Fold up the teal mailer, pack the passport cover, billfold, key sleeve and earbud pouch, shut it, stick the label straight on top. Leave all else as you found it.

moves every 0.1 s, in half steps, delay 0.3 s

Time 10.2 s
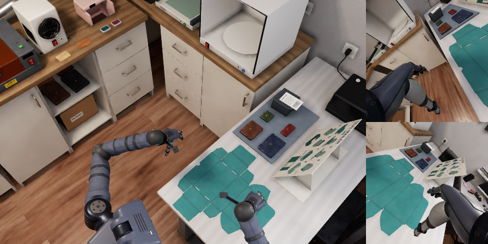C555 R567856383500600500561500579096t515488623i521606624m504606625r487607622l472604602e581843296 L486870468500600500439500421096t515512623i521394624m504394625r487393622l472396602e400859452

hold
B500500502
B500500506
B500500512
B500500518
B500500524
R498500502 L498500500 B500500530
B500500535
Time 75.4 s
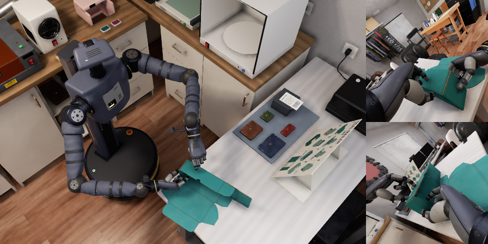C555 R496885439562503578578503438011t515536624i515580626m506544571r490541563l478539557e368883424 L512871442506596471483530594021t515478624i515429626m507456574r491460566l479461560e507843558

R500502504500524500500t502513496i501488498r500500499l500501499
R500500504498528500500t502514496i502487498
R500500502498532500500t502515495i502487498m500500499r500501498l500501499
R502500502500532500500t502516495i501486498l500500499e509480487 Li501505499
Rt502516494i501486497m500500499
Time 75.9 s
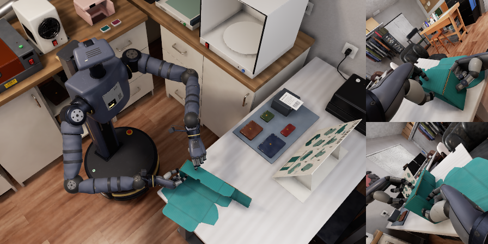C555 R496885440576503564564502424007t515538623i515576625m506544569r490541562l479540556e365881423 L512871442506596471483530594020t515478625i515429626m507456574r491460566l479461560e507843558

R505500494500490500500t502517494i501485497
R507500491500470500500t503518493i502485496m500500499r500500499
R507500489500466500500t503518493i502484496l501500499 Lt502500500
R505500492502474502500t503519493i502483496m500500499
R503502494502486502500t503521491l500501499 Li502505499
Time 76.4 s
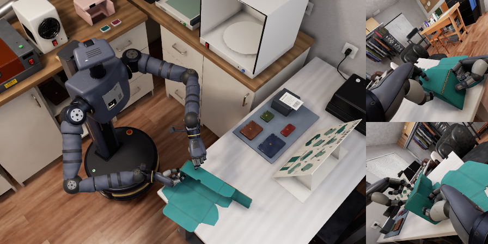C555 R496885440582503558558502418000t515543623i516570625m506544568r490541560l478540555e365878420 L512871442506596471482530594019t515477624i515429626m507456574r491460566l479461560e507843558

R502500496500496500500t503522490i502482495m500500499r500501499
Rt503524489i502481494
Rt504526488i503479493m500501499l500500499 Li501504499
hold
Rt504528487i503477493m500501499r500500499 Lt501500499i500503499
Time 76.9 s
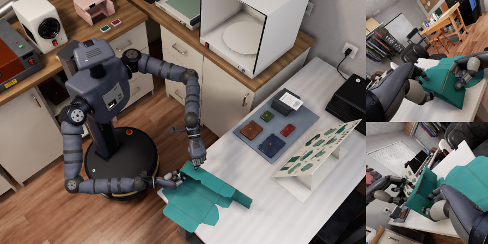C555 R496885440572503570570503428000t515542623i516569624m506544567r490542559l478541554e365882423 L512871442506596471482530594019t515477625i516429625m507456574r491460566l479461560e507843558

R502500500500506500500t504529486i503476492m500500499
R504500500500516500500t504530485i503475492r500500499
R504502500500524500500t505530484i504473491m500500499l501501499 Lt501500500
R504500500500526498500t505530483i504472489m500500499r499501499 Li500503500
R504500500500528498500t504531483i503470488
R504500500500528500500t504531483i502468487m500500499r500501499l500500499
R504500498500512500500 Lt501500501
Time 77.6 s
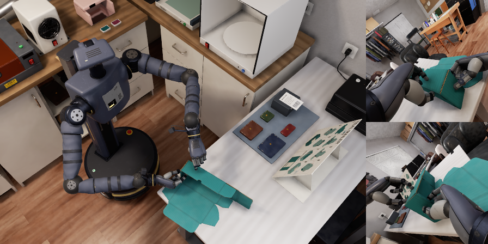C555 R496886440578503562562503422000t515544624i516570625m506545565r490542558l478541552e365878420 L512871442506596471482529594020t515478624i515429625m507456574r491460566l479461560e507843558

R505502494500488500500 Lt500500501
R507496491500472498500
R507494493500464498500 Li501505500
R505496494500472500500
R502498496500486500500
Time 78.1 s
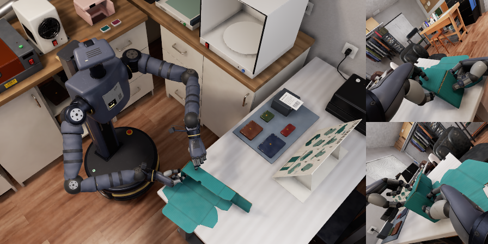C555 R497886440585503553553503415000t518545623i521570625m506545564r490543557l478541551e367877420 L512871442506596471482530594021t515478624i515428625m507456574r491460566l479461560e507843558

Rt503532481m500500499r499500499
hold
L498508500
Lt501498499
hold
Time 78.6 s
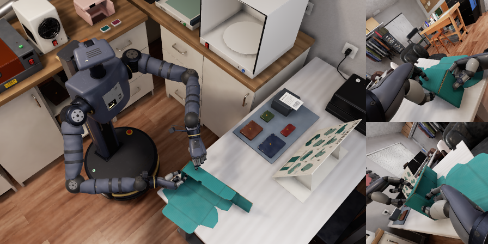C555 R497886439573502568568504427000t518544624i522569625m506545563r490543557l478541551e366883423 L512871442506596471482530594021t515479625i514429625m507456574r491460566l479461560e507843558

R504496500498494498500 Li502503500
R504496498500482498500
R504498498500474498500t504533481
R506498501500472498500 Lt501498500
hold
R501496506500506500500
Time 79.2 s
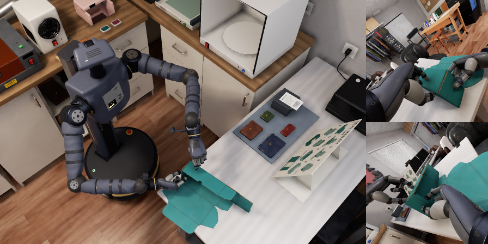C555 R497886439567502574574504433000t518543624i522568625m506545563r489543556l478541551e367886425 L512871442506596471482530594020t515478624i515429626m507456574r491460566l479461560e507843558

R497496508498524500500t505535480i498472489
R497496510498530500500
R499496510498530498500
R499500508498530498500 Li500502499
R497502506500532500500
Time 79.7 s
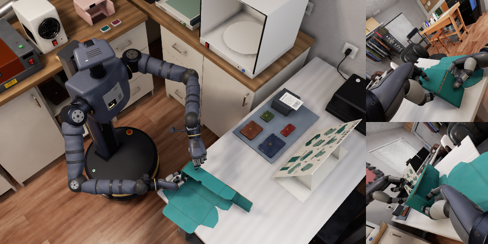C555 R497886439570502571571504430000t517543624i518568624m506545563r489543556l478541551e367886426 L512871442506596471482530594020t515478624i516429626m507456574r491460566l479461560e507843558

R498504502500532502500
Rt509531482
R502502496500490500500
R505502492502472500500 Lt502499500
R507500495502468500500
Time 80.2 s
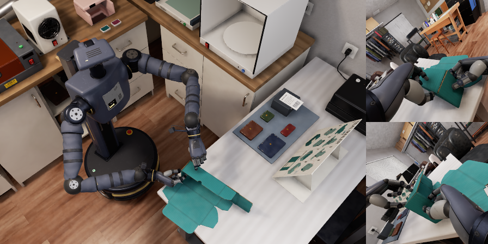C555 R497885440587502550550502413000t515546623i515570625m506545563r489543556l478541551e368873418 L512871442506596471483529594020t515477624i515428625m507456574r491460566l479461560e507843558

R504502496502472502500
R500504496502484502500
hold
R500504500 Li500504500
hold
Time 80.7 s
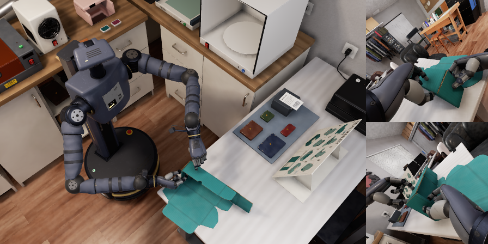C555 R497885439574502568567503426000t516545623i515570625m506545563r489543556l478541551e366881422 L512871442506596471483529594020t514477624i515428625m507456574r491460566l479461560e507843558

hold
Lt503499500
R502502502500500502500
R500500504500510502500e503454470 Lt503500501
R498500504498520500500e504430458
R494500499498526502500 Li501503500
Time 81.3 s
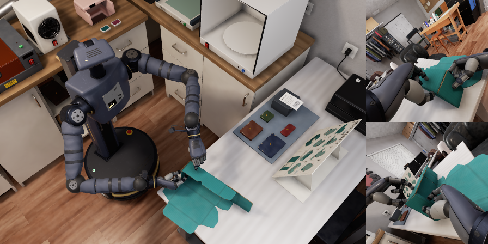C555 R497885439573502568568503427000t516545623i516569625m506545563r489543556l478541551e366884425 L512871442506596471483529594020t515477624i515429625m507456574r491460566l479461560e507843558

R492502497500528502500 Lt503499500
R494502495500520502500
hold
hold
Rt507529483i504468487 Lt500500499
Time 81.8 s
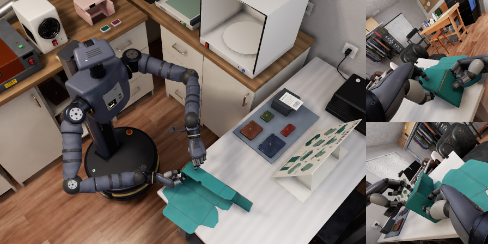C555 R496885439584503553553502416000t516545623i516570625m506545563r489543556l478541551e368871417 L512871442506596471483529594020t516478625i515428626m507456574r491460566l479461560e507843558

R502500496500488500500 Lt499500499
R506498499502474500500 Li500504499
R510492501502470498500t503529484i497466485
R511492507500472498500 Lt500499500i500503500
R508498503498478500500 Lt500498500i500502500
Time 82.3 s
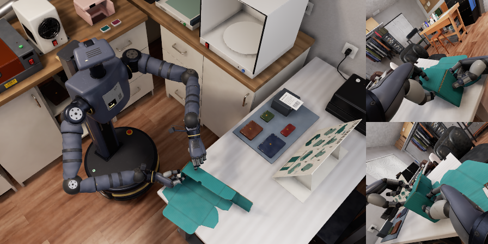C555 R496886439584503554554503416000t520546623i524570626m506545563r489543556l478541551e367871417 L512871442506596471483530594020t517478624i515429626m507456574r491460566l479461560e507843558

R502506500500488502500t509532481i504471489
Lt502498500
Li500502500
R502506504 Li501502500
Lt503498500
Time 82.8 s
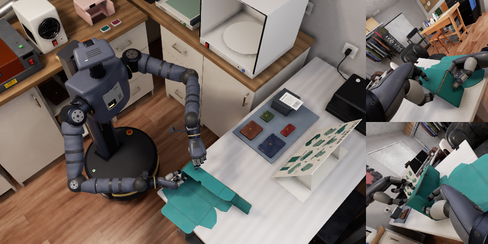C555 R497885439571503571570503429000t515543624i515568624m506545563r489543556l478541551e367887426 L512871442506596471483529594020t514478624i515430625m507456574r491460566l479461560e507843558

Li501502500
R501504506
R501504510500502502500 Li500502500
R501502514498506502500 Lt503499501
R499502514498510502500e507406442 Li500501500
R495502510500514502500e511408451
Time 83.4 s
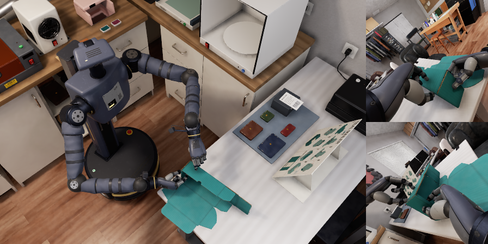C555 R497885439571503570570503429000t515543624i515568624m506545563r489543556l478541551e367887427 L512871442506596471483529594020t514478624i515429626m507456574r491460566l479461560e507843558

R493504505500516502500e511438471 Lt504497500
R493504505500520502500 Lt504496500i500499500
R493504507500522502500 Lt504496499
R493504507500524502500t508530483i504469488 Li500499500
R495504508500524502500
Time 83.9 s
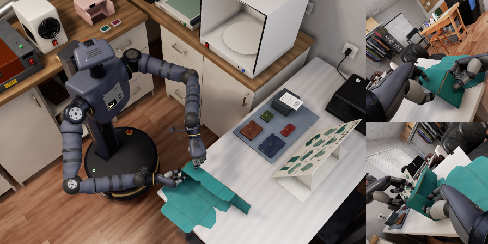C555 R497885440579504562561502421000t516545623i516570625m506545563r489543556l478541551e368869416 L512871442506596471483529594021t514479625i515430625m507456574r491460566l479461560e507843558

R495504506500516502500
R496502504t508527485i504466486 Li499500500
R494502503 Li499500500
Lt501497500
Lt500497499
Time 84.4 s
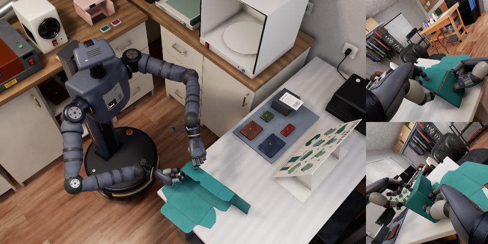C555 R496885441589505545545502411000t516547622i517572626m506545563r489543556l478541551e371866415 L512871442505596471483529594020t517478625i516429625m507456574r491460566l479461560e507843558

R498506502
Lt499497499
Li499501500
hold
Lt500498500
Rt509524487i506470489 Lt500498500
Rt508519490i504474491
R498504502500498502500t508516493i504477493 Lt500499500
R500500500500486500500t505513494i500479493
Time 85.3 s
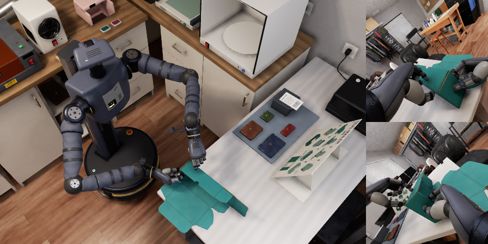C555 R495885441589505544544501410000t515547622i514572625m506545563r489543556l478541551e371866415 L511871442505596471483529594019t515477624i515429625m507456574r491460566l479461560e507843558

R502500500502474498500t506511495i502481494
R504500500504468498500i501483495
R506498503504468500500t506511495i502484496 Lt500499500i500499500
R505496507504472498500t506512496i501485497e491536515
R504500504502480500500i502486497
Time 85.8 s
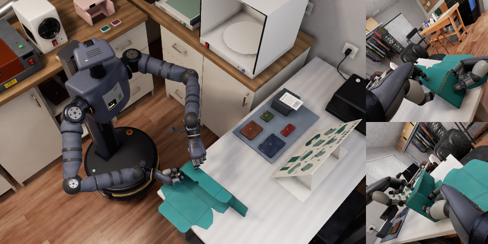C555 R495885441585504553553501415000t516546623i515571625m506545563r489543556l478541551e369866415 L512871442506596471483529594019t515477624i515430625m507456574r491460566l479461560e507843558

R506502497500486502500t505512495i502487497e506500501 Lt502497500
R504502498502486502500e518462484 Lt503496500i500498500
R502502502502488500500i501489498
Ri501490498 Lt504497500
Rt503514495 Lt504497500i500498501
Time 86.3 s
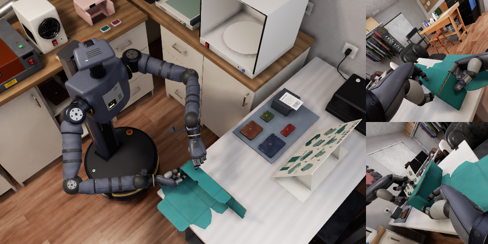C555 R496885442571503570570502429000t517543624i515569624m506545563r489543556l478541551e367872417 L512871442506596472483529594021t513479624i515430625m507456574r491460566l479461560e507843558

Lt504497500
Rt503516493i502487497 L500504500t504499500i500496501
Rt505527487i504476493m500500501 L508492505498498500500t504499500
Rt505532482i505471489 L519476510496494500500t505500500
Rt505534482i505470489 L539458510494492499500i500499500
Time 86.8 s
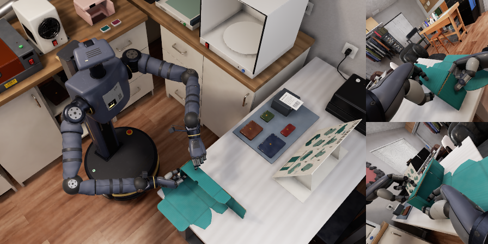C555 R496885441568502573573503432000t517543624i515569624m506545563r489543556l478541551e369866415 L512871442506596472483529594020t514478624i515429625m507456574r491460566l479461560e507843558

Rt505534481m500500499 L555450509496494500500t500501500i500501500e504472504
L563454514496494500500t497502500
R502500500500500502500i505470488 L564462526496494498500
R509492509491500511500 L551480555496494498500i500501500
R516482518480500520500 L537494580496494498500
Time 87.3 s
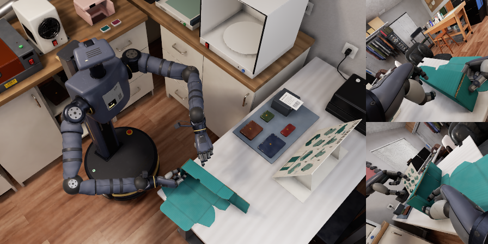C555 R496885442568502574574503432000t517544624i515569624m506545563r489543556l478541551e370866415 L521862444507595469478532592022t518478625i515425626m507456574r491460566l479461560e508840560

R520478524475498526500t501532482i500468487 L529504593496492500500
R518478522475498526500 L527506597496494500500e509506597
R520480518473500526500 L525508597496494500500
R522484518473502526500 L525510597496494500500
R524488522475500526500 L525510595496494500500
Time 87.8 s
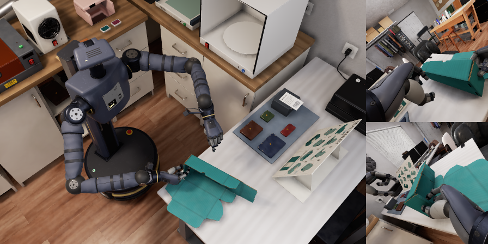C555 R500882446565523572574505432000t517545624i516569625m506545562r489543556l478541551e370873418 L533859463511593466473536589023t515480625i515426626m507456574r491460566l479461560e511840576

R524490522475500526500 L525508597496494500500
R520494520473498526500 L525508597498494500500
R516498518476494524500 L525508595498494500500
R510500503478486520500 L525508595496494500500e470496582
R499502492480478518500 L524508591496496500500e466492579
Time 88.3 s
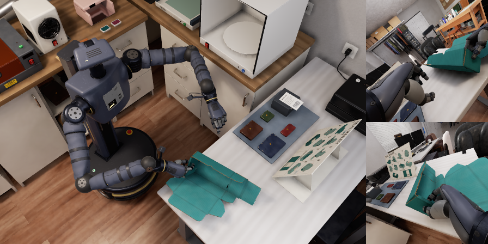C555 R505880451556554563572505431000t515545623i514569624m506545562r489543556l478541551e382870419 L540861490514592463468540586023t515480625i515426626m507456574r491460566l479461560e509843603

R493502485480474516500 L515504558498498500500
R494500483483472514500 L506500519
R494504483483470512500 L500500500
R493504485481472512500t508532482i506470488e514472497
R493504489481472510500e514476499 L500500500
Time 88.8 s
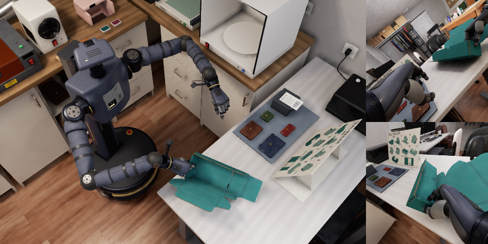C555 R505881450534575557583505444000t514545624i514569624m506545562r489543556l478541551e391861417 L546863511517590460465543583023t515480625i515426626m507456574r491460566l479461560e502842623

R491504491481472510500e516480501
R491508491479472510500
R491508489479472508500
R491508489479472506500
R489508489478472504500
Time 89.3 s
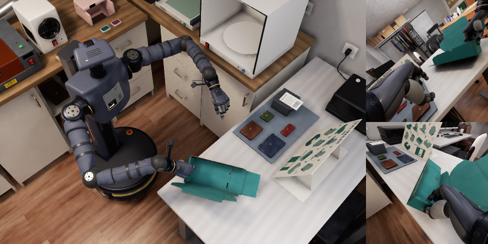C555 R503882446512587548594506467000t516544624i515568624m506545562r489543556l478541551e395854417 L546863511516591461465542583023t515480625i515426626m507456574r491460566l479461560e502842623

R487510489478472504500
R487512489478472504500t504533481
R489512489478472502500
R489512489478472500500
R487514487478472498500
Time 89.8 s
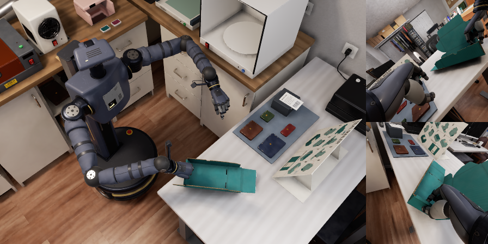C555 R499886442497595530600505492000t517544624i515567624m506545562r489543556l478541551e398851418 L546863510516591461465542583023t515480625i515426626m507456574r491460566l479461560e502842623

R485514487478472498500
R485514487478472498500
R487514485480472498500
R490510479486470499500t500533481
R491504469496466500500
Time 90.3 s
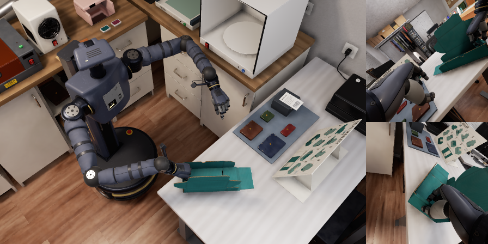C555 R495889438494600507598505518000t519544624i515567624m506545562r489543556l478541551e397851417 L546863510516591461465542583023t515480625i515426626m507456574r491460566l479461560e502842623

R493500465500464500500
R493500465500464500500e514492503
R497500468500462502500
R501500468500462502500
R501500468500464500500t498533481
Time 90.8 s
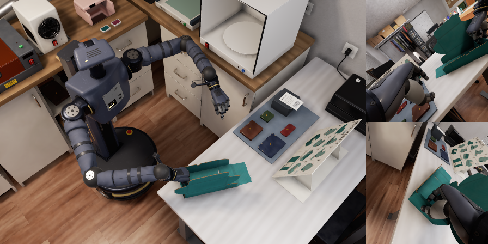C555 R493891430496600497588505547000t520544624i515567624m506545562r489543556l478541551e397852417 L546863510516591461465542583023t515480625i515426626m507456574r491460566l479461560e502842623

R503500468500464500500
R505504470500464502500
R509506473500464502500
R508506475498464500500t497534481
R508506477498466500500
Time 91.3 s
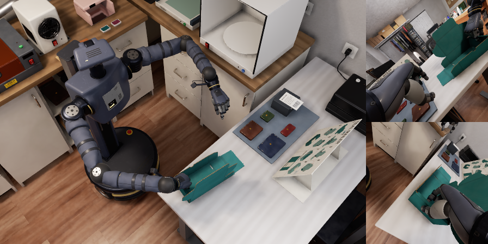C555 R493891421497600496567505574000t519544624i515567624m506545562r489543556l478541551e404850421 L546863510516591461465542583023t515480625i515426626m507456574r491460566l479461560e502842623

R503506484498476502500
Rt495533481i505470488
R500506496498498502500
hold
Rt494532481
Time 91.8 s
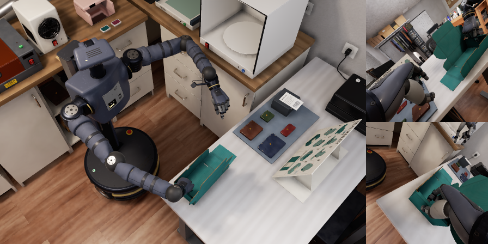C555 R495892416498600496544504590000t520544624i515567624m506545562r489543556l478541551e421844432 L546863511516591461465542583023t515480625i515426626m507456574r491460566l479461560e502842623

R498506500t495534480i500471488
hold
Rt500534481
Rt507533481i505470488
hold
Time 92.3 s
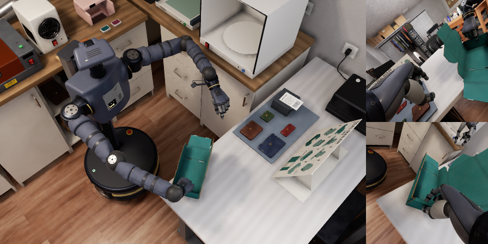C555 R495892416498600496544504590000t512544624i517567624m506545562r489543556l478541551e422843433 L546863511516591461465542583023t515480625i515426626m507456574r491460566l479461560e502842623

hold
R498506496
R500510496t508534481i505471489
R500512496
R498516498
hold
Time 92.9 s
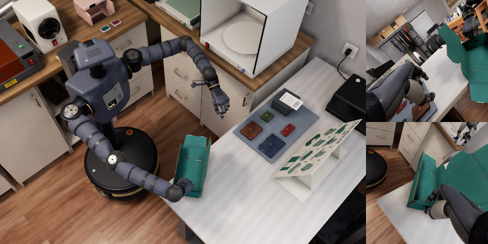C555 R495892416498600496544504590000t510544624i515567624m506545562r489543556l478541551e422843433 L546863510516591461465542583023t515480625i515426626m507456574r491460566l479461560e502842623

R496516496
Rt506535480
hold
hold
R496512496t507535480i499472489
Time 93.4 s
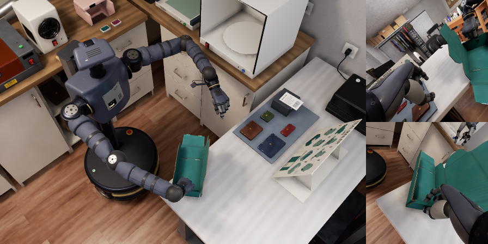C555 R496892416499600496544504590000t513544624i521567624m506545562r489543556l478541551e422843433 L546863511516591461465542583023t515480625i515426626m507456574r491460566l479461560e502842623

R496508496
R496508496498508502500
R496508498498516502500t506534480i492472488 L495500493500498502500
R496506498498520502500 L468502473499492514500
R498506498498520500500t511527484i491476490 L442506450496486526500
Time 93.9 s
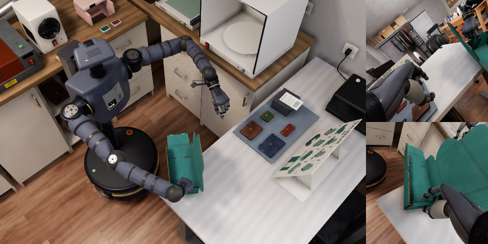C555 R496892416498600496545504589000t515545624i530564624m506545562r489543556l478541551e422843433 L546863511516591461465542583023t515480625i515426626m507456574r491460566l479461560e502842623

R500506496498520500500t512525485i499477489 L433510441495482532500
R500506496496520500500t514526486i500476489 L429510441495482534500
R498504500496520500500 L427508441495482534500
R498504498498520500500e470504481 L429508441495482534500
R500504496498522500500 L434510438495482534500
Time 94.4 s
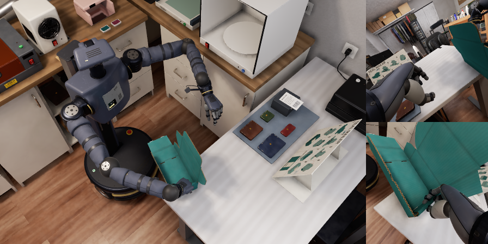C555 R495892416497600497560504580000t507552620i523561623m506545562r489543556l478541551e414847427 L533864500503591459448536577023t515480625i515426626m507456574r491460566l479461560e504843618

R500506496496520500500 L440512432495482534500e516512433
R500506498496514500500 L451514425495482532500
L461514420495482532500
L470516417495482534500
L474518413495482534500
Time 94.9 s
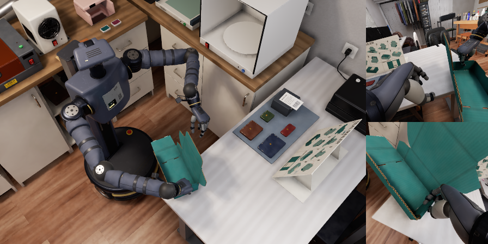C555 R495892416496600498572505569000t504552619i521560623m506546562r489543556l478541551e408848423 L514867482482586453427520565023t515480625i515426626m507456574r491460566l479461560e509847602

L474518411495482534500e494520409
L474514417495484530500e492514419
L483510448496490518500
L492504481
Lt504502500
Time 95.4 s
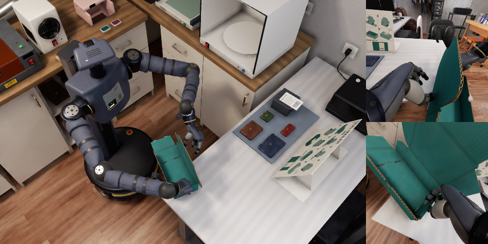C555 R495892416496600498573504568000t503553619i521560623m506546562r489543556l478541551e407849422 L505871459464575445414497551022t513479624i515426626m507456574r491460566l479461560e510853578

hold
hold
L508500503500504496500t505503501
L516496505499508490500
L519496508499510488500t505503501
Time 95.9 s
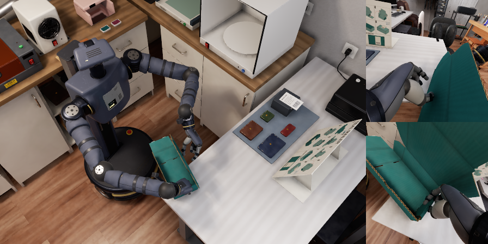C555 R495892416496600498573504569000t503553619i521560623m506546562r489543556l478541551e407849422 L504872454462573443413493548022t513478624i515426626m507456574r491460566l479461560e509854572

L519496510499512488500
L521496510499512488500
R500506498496500500500 L523496510501510490500t500501500
R502506498496496500500 L525494512501510490500t497499500
R502506498496490498500 L527494515501510488500
